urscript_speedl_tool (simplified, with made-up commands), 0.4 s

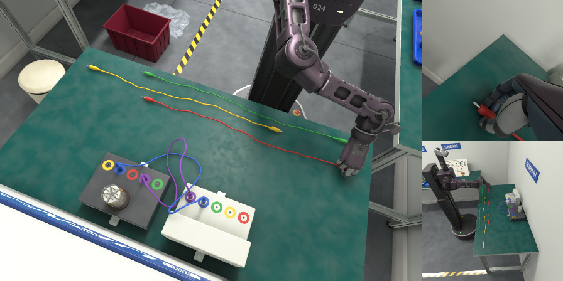R 466 701 263, 7 100 -3, -36 0 -93, 17, tips 13 24 104, 20 54 106, 6 54 105, -8 34 55, -18 33 50. Base. Camera 713, 5 90 44, 100 -6 0

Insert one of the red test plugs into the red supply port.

speedl(in_tool([0.000, -0.001, 0.002, 0.00, 0.00, 0.00]), a=5)
rq_move(235)
set_thumb([0.000, 0.010, 0.000])
set_index([0.000, -0.019, -0.001])
set_middle([0.000, -0.016, 0.000])
set_ring([0.000, 0.000, 0.000])
set_little([0.000, 0.000, 0.000])
set_base([0.000, 0.000, 0.000])
